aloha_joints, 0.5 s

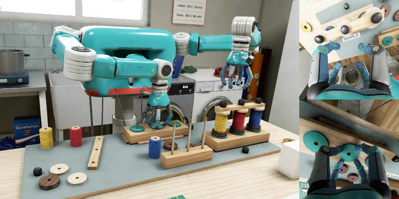R joints 82 17 -78 100 81 -86 33, 334 28 69, -1 0 -100, 40 92 -1, 40, tips 0 -27 123, 28 0 122, 0 27 122, -28 0 122. L joints 71 71 -49 111 -82 103 -7, 421 306 232, 0 0 -100, 45 -89 0, 61, tips 0 37 123, 37 0 123, 0 -37 123, -37 0 123. Torso joints 483. Base. Camera 1123 -358 422, -88 39 -28, 39 92 5
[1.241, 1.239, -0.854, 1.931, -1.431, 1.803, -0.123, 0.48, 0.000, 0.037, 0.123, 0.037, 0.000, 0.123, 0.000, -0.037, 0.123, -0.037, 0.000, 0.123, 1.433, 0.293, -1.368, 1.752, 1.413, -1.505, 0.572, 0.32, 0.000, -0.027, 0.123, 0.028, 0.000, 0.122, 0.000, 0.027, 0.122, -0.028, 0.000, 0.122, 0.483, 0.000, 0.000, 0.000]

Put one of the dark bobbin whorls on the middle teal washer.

[1.241, 1.239, -0.854, 1.931, -1.431, 1.803, -0.123, 0.49, 0.000, 0.037, 0.123, 0.037, 0.000, 0.123, 0.000, -0.038, 0.123, -0.038, 0.000, 0.124, 1.446, 0.299, -1.349, 1.754, 1.432, -1.519, 0.586, 0.48, 0.000, -0.037, 0.123, 0.037, 0.000, 0.123, 0.000, 0.037, 0.123, -0.038, 0.000, 0.123, 0.483, 0.000, 0.000, 0.000]
